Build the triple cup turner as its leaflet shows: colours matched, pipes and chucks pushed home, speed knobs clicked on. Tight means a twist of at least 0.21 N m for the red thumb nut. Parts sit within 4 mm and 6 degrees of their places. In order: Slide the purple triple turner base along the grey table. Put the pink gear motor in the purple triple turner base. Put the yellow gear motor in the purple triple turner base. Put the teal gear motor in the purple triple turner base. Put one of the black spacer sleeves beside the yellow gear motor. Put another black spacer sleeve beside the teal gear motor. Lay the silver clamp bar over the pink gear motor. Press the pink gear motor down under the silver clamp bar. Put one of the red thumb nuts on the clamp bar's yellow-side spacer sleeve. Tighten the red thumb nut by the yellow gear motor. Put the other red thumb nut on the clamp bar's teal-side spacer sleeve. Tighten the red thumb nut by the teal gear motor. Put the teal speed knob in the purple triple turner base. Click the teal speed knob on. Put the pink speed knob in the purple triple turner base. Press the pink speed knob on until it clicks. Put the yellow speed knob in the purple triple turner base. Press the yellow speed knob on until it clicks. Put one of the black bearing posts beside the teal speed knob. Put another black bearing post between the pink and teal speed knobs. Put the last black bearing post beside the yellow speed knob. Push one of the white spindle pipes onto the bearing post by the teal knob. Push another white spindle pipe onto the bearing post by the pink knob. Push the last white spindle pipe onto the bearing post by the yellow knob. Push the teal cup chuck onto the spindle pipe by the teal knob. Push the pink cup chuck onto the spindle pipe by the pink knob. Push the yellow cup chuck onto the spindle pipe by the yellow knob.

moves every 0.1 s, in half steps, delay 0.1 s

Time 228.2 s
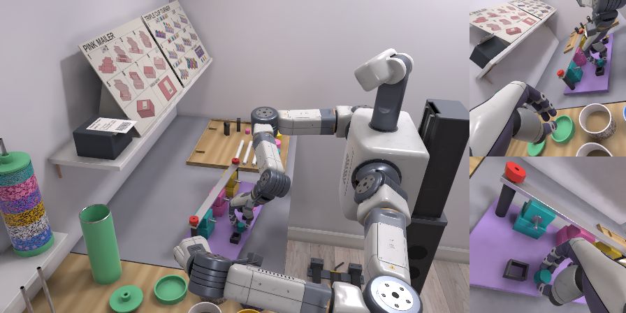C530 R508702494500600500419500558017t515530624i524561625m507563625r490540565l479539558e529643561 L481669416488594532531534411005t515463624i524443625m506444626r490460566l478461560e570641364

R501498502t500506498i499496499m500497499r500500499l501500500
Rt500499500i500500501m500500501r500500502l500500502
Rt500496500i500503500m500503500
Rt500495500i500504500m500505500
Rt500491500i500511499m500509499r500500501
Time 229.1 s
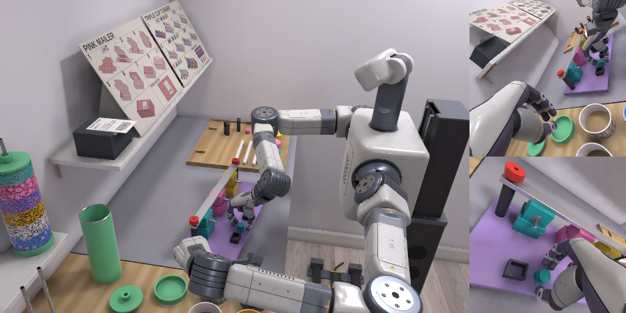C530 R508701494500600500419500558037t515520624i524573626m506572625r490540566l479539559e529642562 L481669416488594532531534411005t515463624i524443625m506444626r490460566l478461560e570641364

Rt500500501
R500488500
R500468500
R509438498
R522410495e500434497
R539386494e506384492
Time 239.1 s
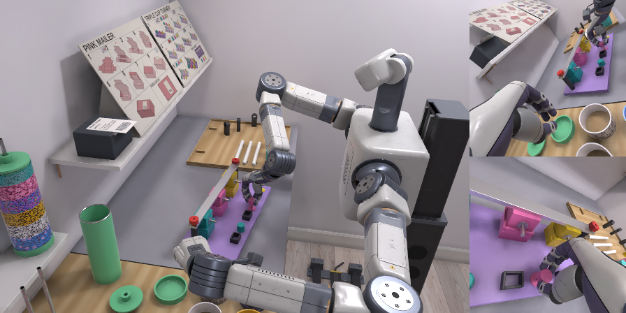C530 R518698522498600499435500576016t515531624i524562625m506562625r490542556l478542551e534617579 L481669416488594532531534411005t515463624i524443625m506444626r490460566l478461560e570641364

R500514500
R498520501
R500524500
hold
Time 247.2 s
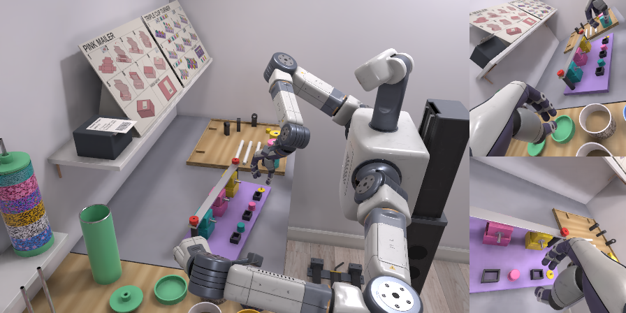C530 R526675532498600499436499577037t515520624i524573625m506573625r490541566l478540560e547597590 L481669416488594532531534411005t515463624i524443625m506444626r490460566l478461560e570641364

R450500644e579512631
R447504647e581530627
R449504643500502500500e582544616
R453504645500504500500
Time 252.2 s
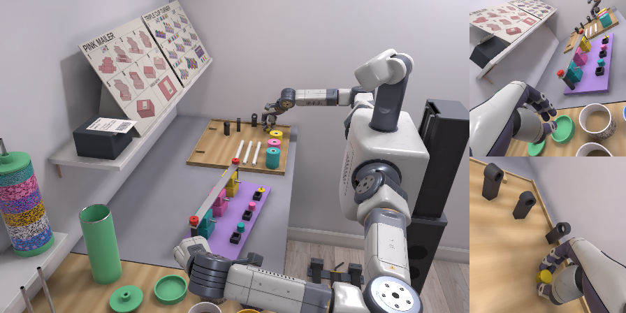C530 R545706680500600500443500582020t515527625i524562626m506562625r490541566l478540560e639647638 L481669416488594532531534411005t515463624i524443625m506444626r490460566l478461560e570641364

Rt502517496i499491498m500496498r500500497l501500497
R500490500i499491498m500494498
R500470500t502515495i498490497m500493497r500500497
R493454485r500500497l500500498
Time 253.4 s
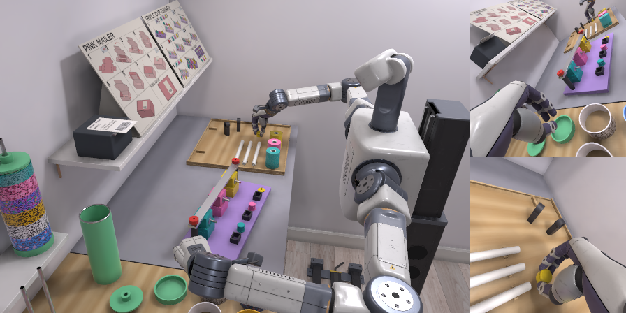C530 R528697645500600500447500585015t515530624i525560626m506562624r490541558l479541552e621637642 L481669416489594532531534411005t515463624i524443625m506444626r490460566l478461560e570641364

R455500353500506500500r499501499
R465498353499506498500i498488496r500502499l500501499
R476498351499506498500e380462482
R489498348497506500500e378460471
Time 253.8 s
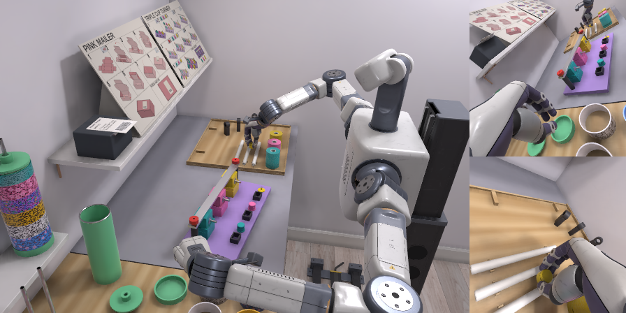C530 R520697618500600501450500587015t514531624i524560626m505562625r490543556l478542551e598630640 L481669416489594532531534411005t515463624i524443625m506444626r490460566l478461560e570641364

R501496349500506500500
R511494349500506500500e373466449
R519492350e371468435
R524492353499504498500e373472421
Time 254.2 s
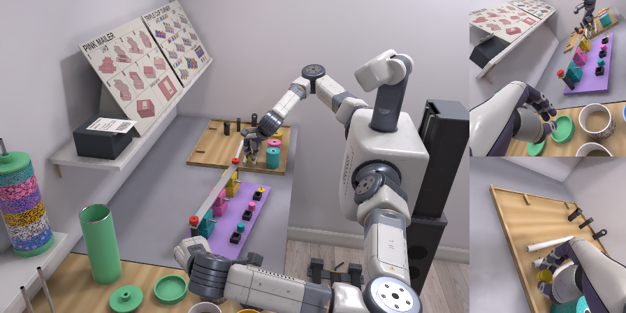C530 R521696589500600501453499588015t514531624i524560626m505562625r490543556l478542551e574623631 L481669416488594532531534411005t515463624i524443625m506444626r490460566l478461560e570641364

R529492352499506498500e374484412
R528494361e383486402
R525494373497504500500e400480393
R520502401497504500500e424468402
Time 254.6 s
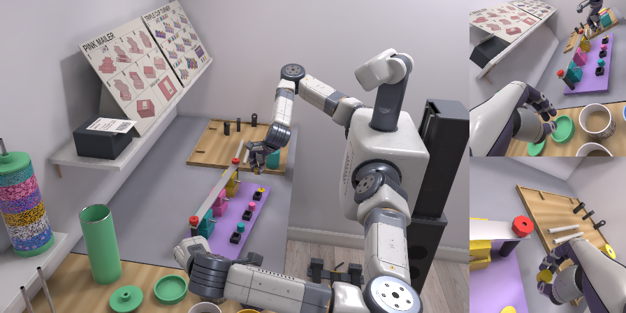C530 R526695562500600501455499590015t514531624i524560626m505562625r490543556l478542551e552620612 L481669416489594532531534411005t515463624i524443625m506444626r490460566l478461560e570641364

R512512439e453474427
R507518471
R502514490t502514496i498491497m501494498
hold
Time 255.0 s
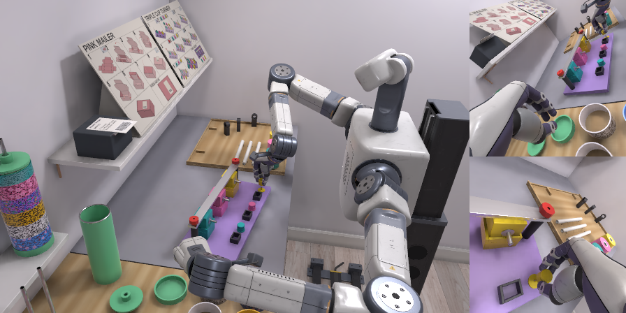C530 R528697551500600500457500590015t514531624i524560626m505562625r490543556l478542551e545617603 L481669416489594532531534411005t515463624i524443625m506444626r490460566l478461560e570641364

R498500501500500500500
R500500500
hold
R500504500501500504500
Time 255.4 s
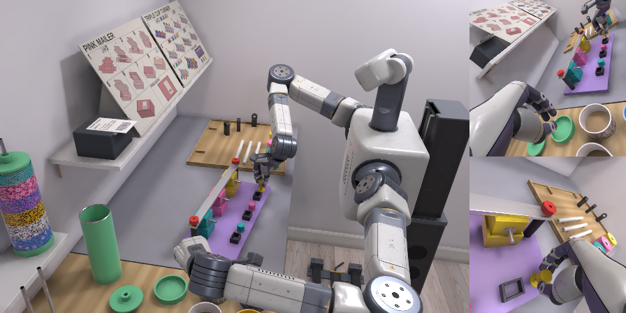C530 R528697551500600500457500590016t514530624i524560626m507562625r490543556l478542551e545617603 L481669416488594532531534411005t515463624i524443625m506444626r490460566l478461560e570641364

R499508498500500510500
R502512499
R500516500
R500520500
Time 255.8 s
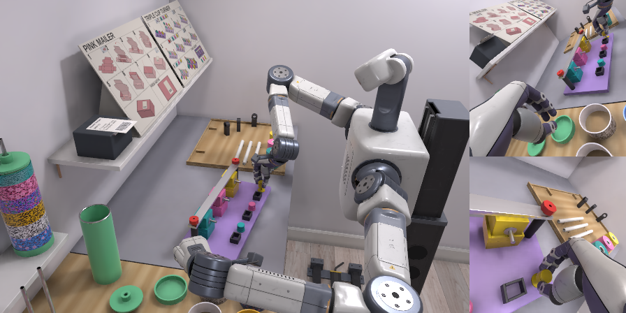C530 R528699551496600500457498590016t514530624i524560626m507562625r490543556l478542551e544618602 L481669416488594532531534411005t515463624i524443625m506444626r490460566l478461560e570641364

R498522501
R500516500
Rt503514496
hold
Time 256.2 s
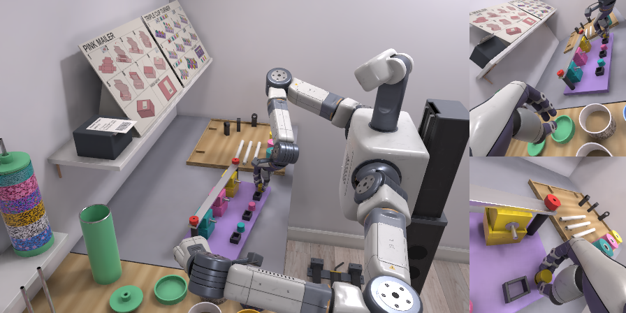C530 R528702551495600500457498590016t514530624i524560626m507562625r490543556l478542551e543620601 L481669416488594532531534411005t515463624i524443625m506444626r490460566l478461560e570641364

Rt503516495i498490497m499493497
Rt503518494i498489496m499492497
Rt501509498i499494499m500496499
Rt500499500i499500500m501500500
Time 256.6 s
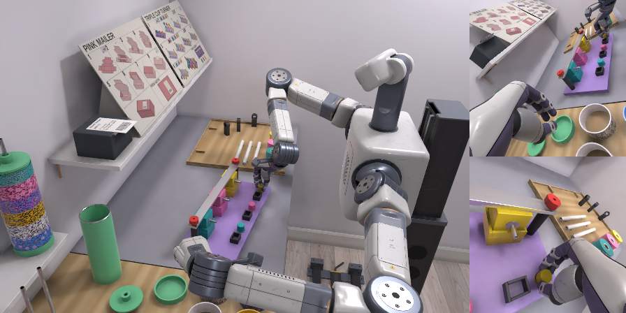C530 R528702551495600500457498590015t515530624i525560626m506562625r490543556l478542551e543620601 L481669416488594532531534411005t515463624i524443625m506444626r490460566l478461560e570641364

Rt500497500i500502500m501503500
Rt500496500i500504500m500504500
Rt500491500i500514499m500511500r500499502l500499501
Ri499513499r500497504l501497503
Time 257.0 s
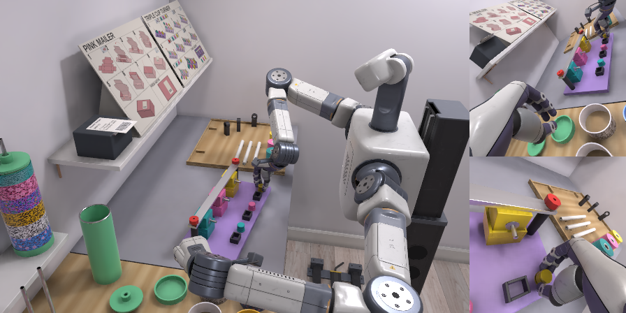C530 R528702551496600500457498590023t515526624i525563626m507565625r490543556l478542551e543621601 L481669416488594532531534411005t515463624i524443625m506444626r490460566l478461560e570641364

Rt500496500i499508499m500506500r500499505l500499504
Ri499501500r500499503l500499503
Ri500499500r500501504l500499505
hold
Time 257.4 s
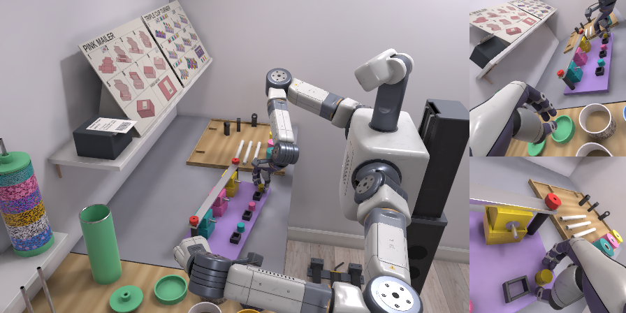C530 R528702551496600500457498590038t515520624i524574625m507573625r490541561l478540555e543621601 L481669416488594532531534411005t515463624i524443625m506444626r490460566l478461560e570641364

R500492500r500501503l501500504
R503480500r500500502
R501470504
R496470511r500499501
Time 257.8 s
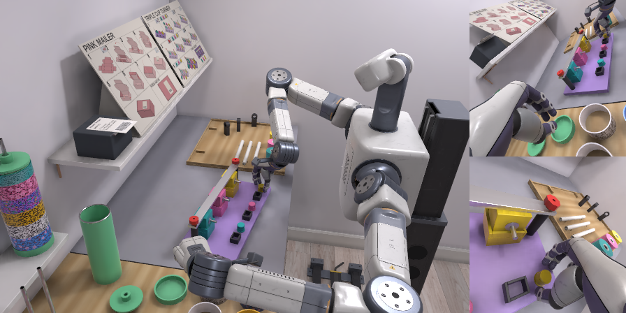C530 R528700551495600500457498590037t515521624i524573625m507573625r490542564l479539559e544619602 L481669416488594532531534411005t515463624i524443625m506444626r490460566l478461560e570641364

R489476522
R484488534r500499501
R485500533
R491508520
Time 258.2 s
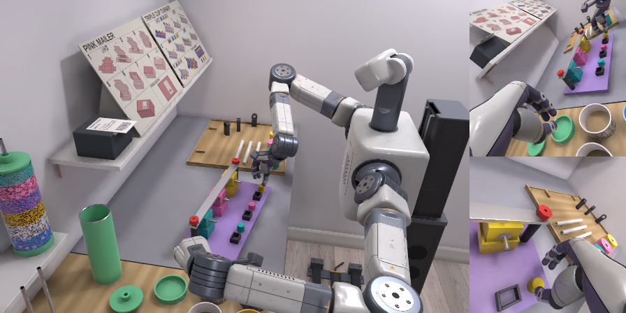C530 R526696555496600500457498590037t515521624i524573625m507573625r490541566l479539560e549617608 L481669416488594532531534411005t515463624i524443625m506444626r490460566l478461560e570641364

R497514505e499502498
R499518498
R500522500
R501530502
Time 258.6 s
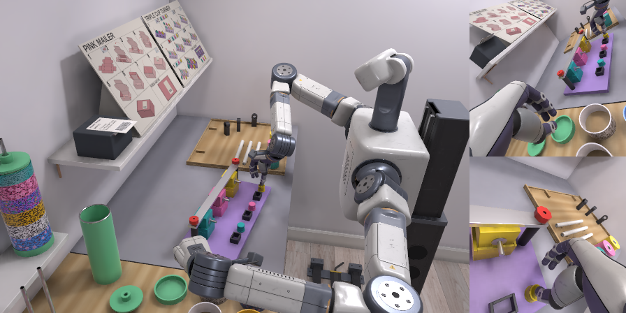C530 R526698556495600500457498590037t514521624i524573625m507573625r490541566l479539560e549617608 L481669416488594532531534411005t515463624i524443625m506444626r490460566l478461560e570641364

R500536503
R500542503t501498501
R498544504t502498501
R499544506t503497502
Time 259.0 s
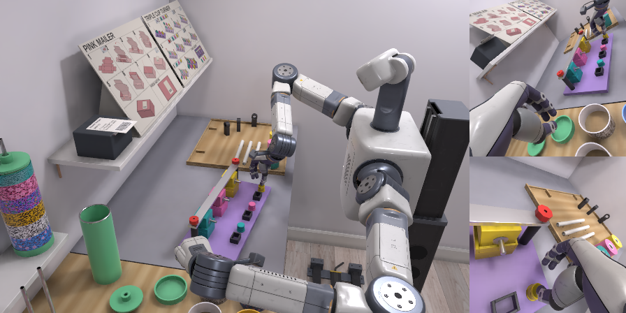C530 R526698556494600498457499590035t513523623i524573625m507573625r490541566l479539560e549618609 L482669416488594532531534411005t515463624i524443625m506444626r490460566l478461560e570641364

R499534506t503496503
R499520506t503495503
R498504507t503494503
R498492504
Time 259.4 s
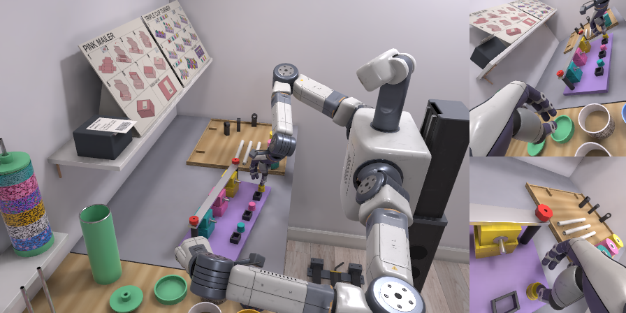C530 R526698556495600497457500590035t514523624i524573625m507573625r490541566l479539560e550618609 L482669416488594532531534411005t515463624i524443625m506444626r490460566l478461560e570641364

R505486488t503495502
R516488463t502498501e472486456
R521498457t499502499e467494450
R514514470
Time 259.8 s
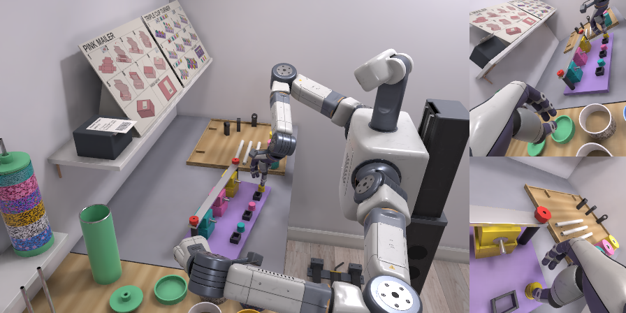C530 R527696553496600500457498590041t517517626i524573625m507573625r490541566l479539560e546616603 L481669416488594532531534411005t515463624i524443625m506444626r490460566l478461560e570641364

R505526491t498503498
R501530502t499501499
R500526503
hold
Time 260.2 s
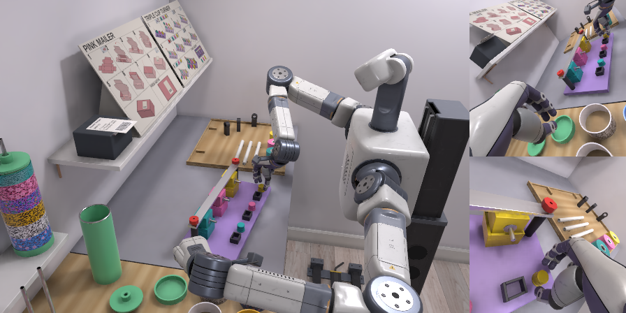C530 R529701551495600500457498590037t515521624i524573625m507573625r490541566l479539560e544620601 L481669416488594532531534411005t515463624i524443625m506444626r490460566l478461560e570641364

R499506498
hold
R500502500
hold
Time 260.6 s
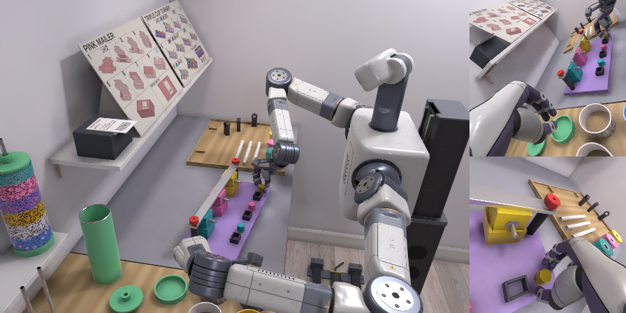C530 R528702551495600500457498590037t515521624i524573625m507573625r490541566l479539560e543620601 L481669416488594532531534411005t515463624i524443625m506444626r490460566l478461560e570641364

hold
Rt500504500i500496500m500496500
hold
Ri500495500m500496500
R500498500t500503500i500495500m500496500
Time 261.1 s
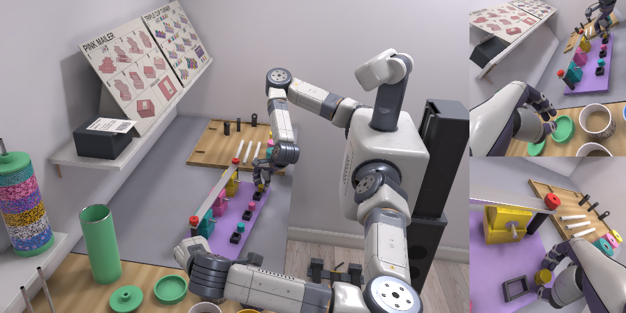C530 R528702551496600500457498590030t515524624i524569625m507569625r490541566l479539560e543620601 L481669416488594532531534411005t515463624i524443625m506444626r490460566l478461560e570641364

Rt500503500i500496500m500496500
R500496500t500503500i500495500m500496500
Rt500503500i500495500m500496500
Rt500503500i500495500m500496500
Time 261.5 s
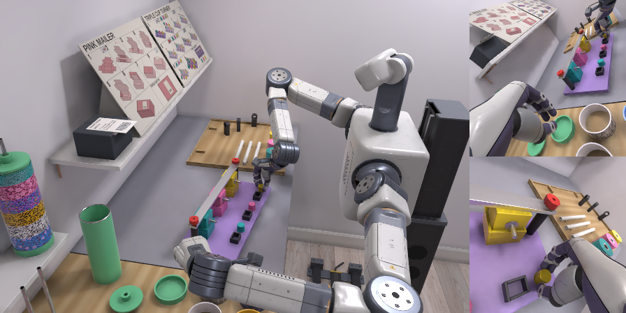C530 R528701551495600500457498590022t515527624i524563625m507564625r490541566l479539560e544620601 L481669416488594532531534411005t515463624i524443625m506444626r490460566l478461560e570641364

Rt500504500i500499500m500495500
Rt500501500i499498500m500499500
Rt500507499i499496499m499498499r500500499l500500499
Rt500503499i500498499m500499499
Rt500499500i501500500m500499500r500500501l500500501
Rt500497500i500503500m501502500r500500501l500500501
Rt500495500i500505500m500504500
Rt500494500i500508500m500508500
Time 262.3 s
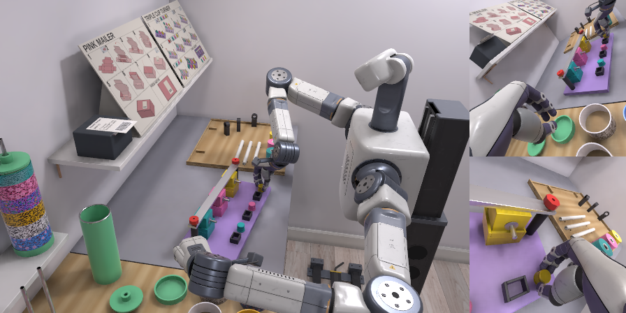C530 R528701551495600500457498590023t515526624i524564626m507564625r490540566l479539560e544620602 L481669416488594532531534411005t515463624i524443625m506444626r490460566l478461560e570641364

Rt500498500i500506500m500506500
Rm500503500
Ri499500500
hold
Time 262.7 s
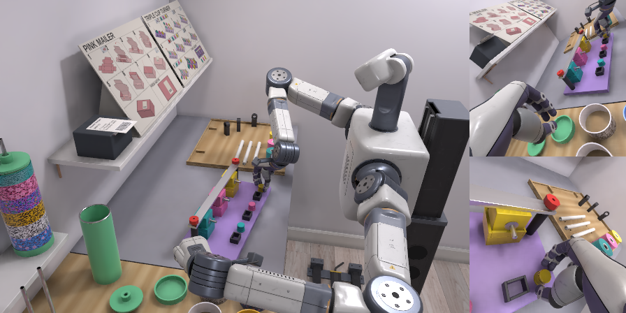C530 R528701551496600500457498590032t515523624i524570626m507571625r490540566l479539560e544620601 L481669416488594532531534411005t515463624i524443625m506444626r490460566l478461560e570641364

hold
R500490500
R501470502
R492458522500494500500
R477460557502486499500
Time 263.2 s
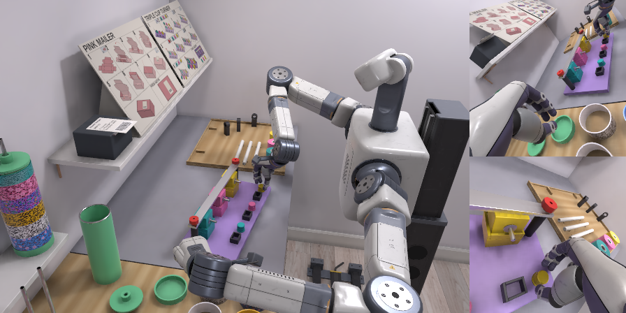C530 R528697552496600500456498590032t515523624i523570626m507571625r490540566l479539560e546617603 L481669416488594532531534411005t515463624i524443625m506444626r490460566l478461560e570641364

R461474597502478499500e590476597
R449486624500472500500e617490614
R444494637500468500500e631502612
R442496641500466500500e636530603
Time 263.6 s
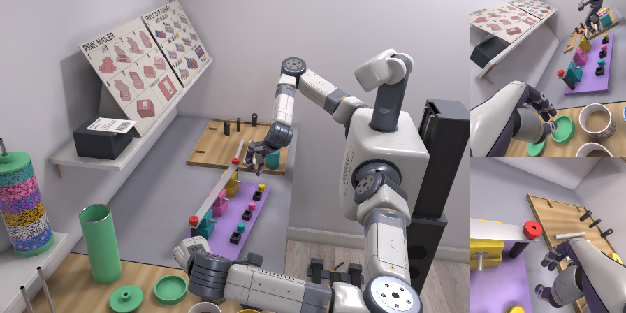C530 R520693572497600500442498581032t515523624i523570626m507571625r490540566l479539560e565615623 L481669416488594532531534411005t515463624i524443625m506444626r490460566l478461560e570641364

R443498642502464499500e638544589
R445498644503464500500e629560572
R451498646501464502500e622558555
R458494648501466502500
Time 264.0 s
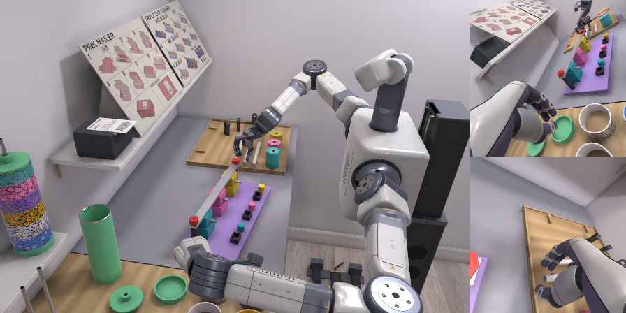C530 R509693599498600500425499566032t515523624i523570626m507571625r490540566l479539560e589624637 L481669416488594532531534411005t515463624i524443625m506444626r490460566l478461560e570641364

R468494650500466500500
R474492651503464500500
R481492653503464500500
R489492654501464502500
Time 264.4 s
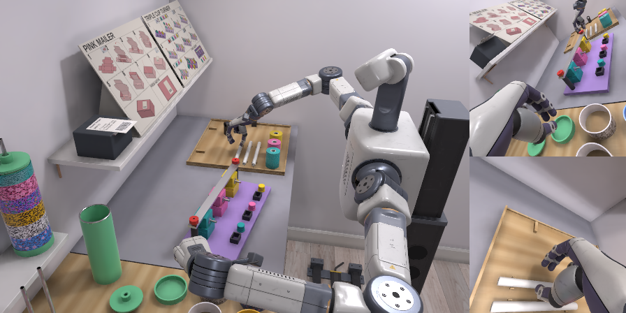C530 R504692627499600500412499547032t515523624i523570626m507571625r490540566l479539560e605630641 L481669416488594532531534411005t515463624i524443625m506444626r490460566l478461560e570641364

R499492653500464500500
R506490653502462499500
R512488653503462500500e507500499
R513490652503462500500
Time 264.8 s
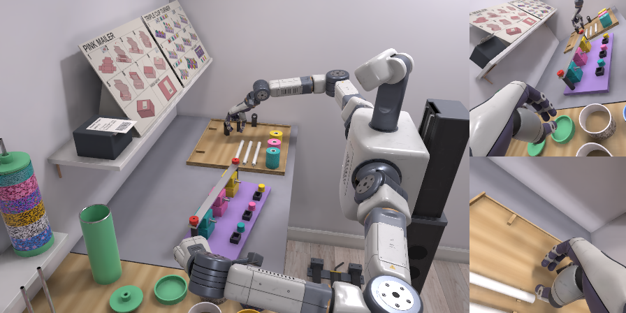C530 R505690655500600499403500525032t515523624i523570626m507571625r490540566l479539560e610632642 L481669416488594532531534411005t515463624i524443625m506444626r490460566l478461560e570641364

R514490644503466500500
R512490628502468499500
R510498600502474499500
R505508563503484500500
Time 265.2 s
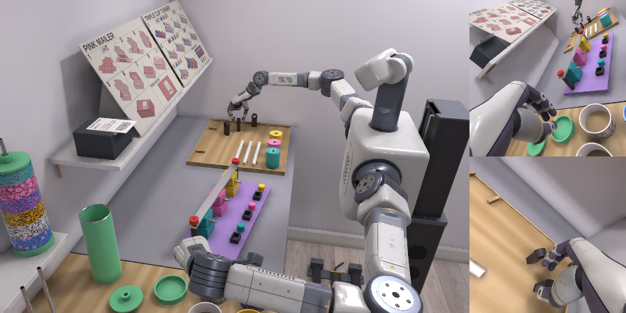C530 R508688680500600499400500505032t515523624i523570626m507571625r490540566l479539560e602632641 L481669416488594532531534411005t515463624i524443625m506444626r490460566l478461560e570641364

R504516533503492500500
hold
hold
hold
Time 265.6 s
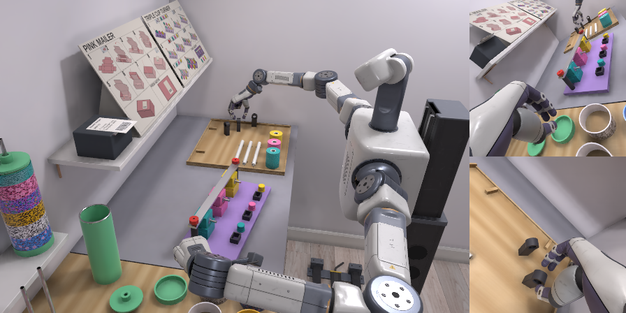C530 R508691684500600500400500502032t515523624i523570626m507571625r490540566l479539560e599633640 L481669416488594532531534411005t515463624i524443625m506444626r490460566l478461560e570641364

R500512500500502500500t500501500i500499500m500499500
R500524500500504500500
R500538500500504500500
R500542500500504500500
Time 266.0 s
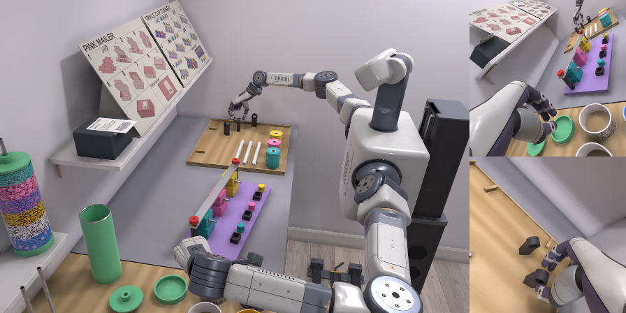C530 R508694684500600500400500503030t516524624i523569626m507570625r490540566l479539560e599634640 L481669416488594532531534411005t515463624i524443625m506444626r490460566l478461560e570641364

R500540500
R500530500e493504498
R500516500e494498499
hold
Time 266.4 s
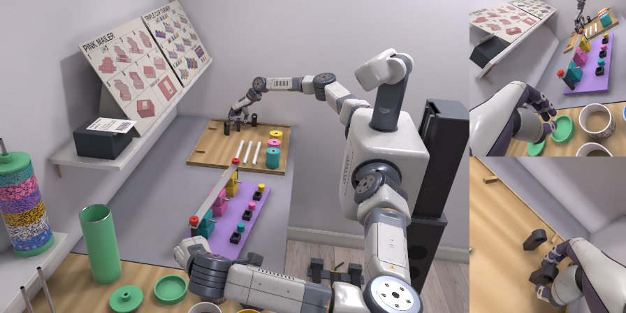C530 R508700684500600500400500504030t516524624i523569626m507570625r490540566l479539560e598636640 L481669416488594532531534411005t515463624i524443625m506444626r490460566l478461560e570641364

R500500500
hold
hold
Rt499505500i500494500m500495500
hold
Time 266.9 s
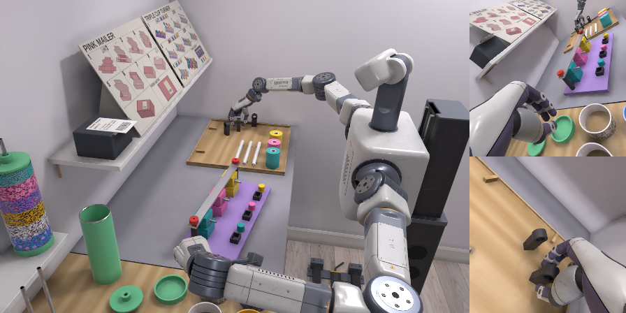C530 R508700684500600500400500504028t515525624i523568626m507569626r490540566l479539560e598635640 L481669416488594532531534411005t515463624i524443625m506444626r490460566l478461560e570641364

Rt500505500i500494500m500494500
Rt500505500i500494500m500494500
Rt500504500i500494500m500494500
Rt500504500i500493500m500494500
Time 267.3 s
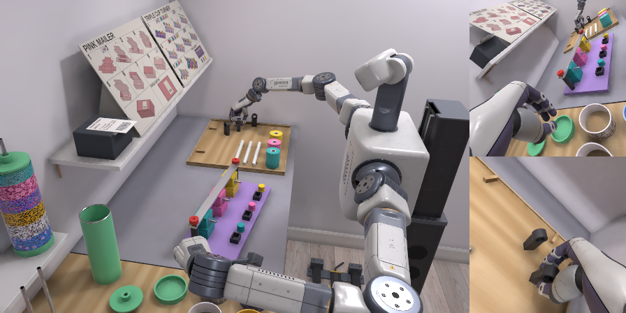C530 R508700684500600500400500504015t515530625i524561626m507561626r490540566l479539560e598635640 L481669416488594532531534411005t515463624i524443625m506444626r490460566l478461560e570641364

Rt500504499i500497499m500498499
Rt501513496i499495497m499496497r500500498l500500498
Rt502521493i498492496m499493496r500500497l501500497
Rt502521492i498490496m499491495
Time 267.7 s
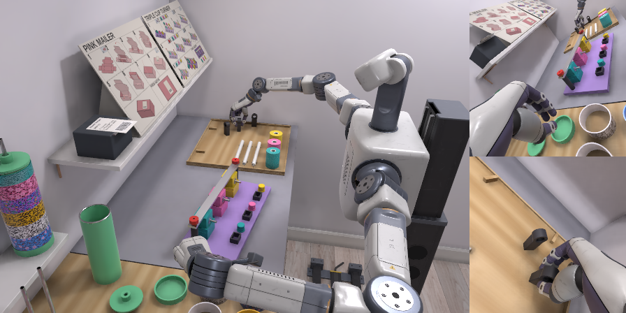C530 R508700684500600500400500504013t515532624i524560625m506561625r490541564l479539558e598635640 L481669416488594532531534411005t515463624i524443625m506444626r490460566l478461560e570641364

R500488500i498489496m499490496r500500497l501501497
R500470500r500500497
R498440504l500500498
R499414511r500500497l500500498
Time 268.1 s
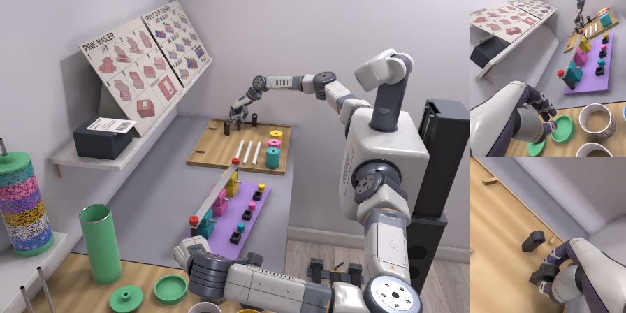C530 R508695684500600500400500504012t515532624i523560625m506560625r490540561l479540555e598634640 L481669416488594532531534411005t515463624i524443625m506444626r490460566l478461560e570641364

R499388521
R500368531r500501497l500501498
R499372508e488456492
R498398460499502498500e524460498
